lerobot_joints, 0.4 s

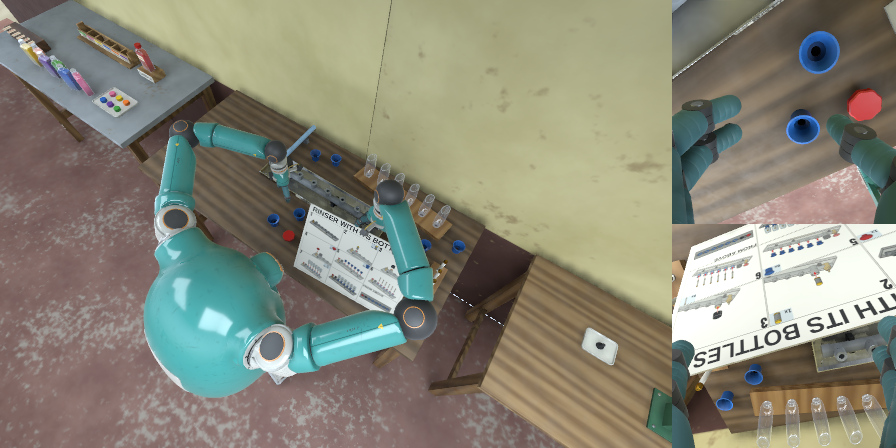R joints 113 63 -76 96 -70 97 149, 467 -171 313, 0 0 -100, 0 100 0, 126, tips 0 -75 146, 12 74 147, -12 74 147. L joints 86 76 -70 115 -86 85 -55, 426 247 160, 2 0 -100, -41 -91 -1, 61, tips 0 40 145, 12 -38 146, -12 -39 147. Torso joints 471. Base. Camera 38 -390 1219, 36 33 -88, 71 -70 3
{"right_j1.pos": 112.5, "right_j2.pos": 63.2, "right_j3.pos": -75.8, "right_j4.pos": 95.9, "right_j5.pos": -69.8, "right_j6.pos": 97.0, "right_j7.pos": 148.7, "right_grip.pos": 100, "right_thumb_x.pos": 0.0, "right_thumb_y.pos": -74.9, "right_thumb_z.pos": 145.6, "right_index_x.pos": 11.5, "right_index_y.pos": 73.6, "right_index_z.pos": 146.7, "right_middle_x.pos": -11.5, "right_middle_y.pos": 73.6, "right_middle_z.pos": 146.7, "left_j1.pos": 86.5, "left_j2.pos": 75.6, "left_j3.pos": -70.4, "left_j4.pos": 115.3, "left_j5.pos": -85.9, "left_j6.pos": 84.7, "left_j7.pos": -55.4, "left_grip.pos": 48, "left_thumb_x.pos": 0.0, "left_thumb_y.pos": 39.6, "left_thumb_z.pos": 145.3, "left_index_x.pos": 11.5, "left_index_y.pos": -38.0, "left_index_z.pos": 146.4, "left_middle_x.pos": -11.5, "left_middle_y.pos": -38.6, "left_middle_z.pos": 146.9, "t1.pos": 470.6, "forward.pos": 0.0, "left.pos": 0.0, "turn_left.pos": 0.0}

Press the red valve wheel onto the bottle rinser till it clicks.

{"right_j1.pos": 112.9, "right_j2.pos": 63.4, "right_j3.pos": -75.7, "right_j4.pos": 96.1, "right_j5.pos": -69.7, "right_j6.pos": 97.1, "right_j7.pos": 148.8, "right_grip.pos": 100, "right_thumb_x.pos": 0.0, "right_thumb_y.pos": -74.9, "right_thumb_z.pos": 145.6, "right_index_x.pos": 11.5, "right_index_y.pos": 73.6, "right_index_z.pos": 146.8, "right_middle_x.pos": -11.5, "right_middle_y.pos": 73.6, "right_middle_z.pos": 146.8, "left_j1.pos": 91.0, "left_j2.pos": 70.8, "left_j3.pos": -71.6, "left_j4.pos": 126.0, "left_j5.pos": -84.9, "left_j6.pos": 85.4, "left_j7.pos": -20.7, "left_grip.pos": 49, "left_thumb_x.pos": 0.0, "left_thumb_y.pos": 39.5, "left_thumb_z.pos": 145.4, "left_index_x.pos": 11.5, "left_index_y.pos": -38.9, "left_index_z.pos": 146.4, "left_middle_x.pos": -11.5, "left_middle_y.pos": -38.3, "left_middle_z.pos": 146.8, "t1.pos": 469.5, "forward.pos": 0.1, "left.pos": -0.1, "turn_left.pos": 0.0}
